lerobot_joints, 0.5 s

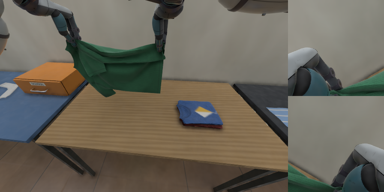R joints 151 33 -94 115 66 -83 84, 717 13 1216, 25 0 -97, 97 1 25, 0, tips 19 47 153, 28 64 155, 5 62 154. L joints 95 63 -25 115 60 -93 36, 718 396 1221, 25 1 -97, -97 -5 -25, 0, tips 19 -47 153, 33 -63 155, 5 -62 154. Torso joints 378. Base. Head 8 40. Camera 238 11 1337, 76 11 -64, 14 -99 0
{"right_j1.pos": 150.5, "right_j2.pos": 32.7, "right_j3.pos": -94.1, "right_j4.pos": 115.1, "right_j5.pos": 65.8, "right_j6.pos": -83.5, "right_j7.pos": 84.1, "right_grip.pos": 0, "right_thumb_x.pos": 19.1, "right_thumb_y.pos": 46.7, "right_thumb_z.pos": 152.8, "right_index_x.pos": 27.8, "right_index_y.pos": 63.5, "right_index_z.pos": 155.0, "right_middle_x.pos": 5.4, "right_middle_y.pos": 62.2, "right_middle_z.pos": 154.0, "left_j1.pos": 95.4, "left_j2.pos": 62.8, "left_j3.pos": -25.3, "left_j4.pos": 115.1, "left_j5.pos": 59.5, "left_j6.pos": -92.8, "left_j7.pos": 35.8, "left_grip.pos": 0, "left_thumb_x.pos": 19.0, "left_thumb_y.pos": -46.6, "left_thumb_z.pos": 152.6, "left_index_x.pos": 32.6, "left_index_y.pos": -62.7, "left_index_z.pos": 154.7, "left_middle_x.pos": 4.9, "left_middle_y.pos": -62.4, "left_middle_z.pos": 154.2, "t1.pos": 377.7, "forward.pos": 0.0, "left.pos": 0.0, "turn_left.pos": 0.0, "pan.pos": 7.9, "tilt.pos": 40.1}

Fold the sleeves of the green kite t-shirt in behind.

{"right_j1.pos": 150.5, "right_j2.pos": 32.6, "right_j3.pos": -94.1, "right_j4.pos": 115.1, "right_j5.pos": 65.8, "right_j6.pos": -83.5, "right_j7.pos": 84.1, "right_grip.pos": 0, "right_thumb_x.pos": 24.5, "right_thumb_y.pos": 76.2, "right_thumb_z.pos": 140.7, "right_index_x.pos": 28.7, "right_index_y.pos": 43.3, "right_index_z.pos": 145.7, "right_middle_x.pos": 6.6, "right_middle_y.pos": 52.5, "right_middle_z.pos": 149.1, "left_j1.pos": 95.3, "left_j2.pos": 62.8, "left_j3.pos": -25.2, "left_j4.pos": 115.1, "left_j5.pos": 59.6, "left_j6.pos": -92.8, "left_j7.pos": 35.8, "left_grip.pos": 0, "left_thumb_x.pos": 24.7, "left_thumb_y.pos": -75.1, "left_thumb_z.pos": 141.3, "left_index_x.pos": 28.3, "left_index_y.pos": -43.3, "left_index_z.pos": 145.6, "left_middle_x.pos": 6.6, "left_middle_y.pos": -53.3, "left_middle_z.pos": 149.4, "t1.pos": 377.7, "forward.pos": 10.4, "left.pos": -35.0, "turn_left.pos": 2.5, "pan.pos": 8.0, "tilt.pos": 40.1}
